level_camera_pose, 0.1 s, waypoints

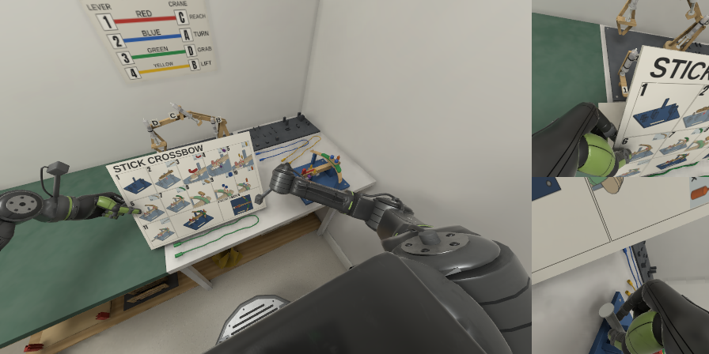R 94 570 467, 51 83 22, -41 1 91, 5, tips 15 33 124, 15 62 126, 7 45 63, -10 43 56, -22 42 51. L -398 481 285, 79 61 1, 39 -50 -77, 0, tips 16 -38 124, 17 -50 125, 6 -45 63, -10 -43 56, -22 -42 51. Base. Head -24 49. Camera 625, 0 75 66, 100 0 0
R523643367551583522459501591005t500500500i500500500m500500500r500500500l500500500 L400620321579561501539450423000t500500500i500500500m500500500r500500500l500500500 B500500500 E500500

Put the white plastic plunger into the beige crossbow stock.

R530643370551583522459501591000t502511497i502490497l501499501 Lt499485494i503513494r500501501l501501501 E501499
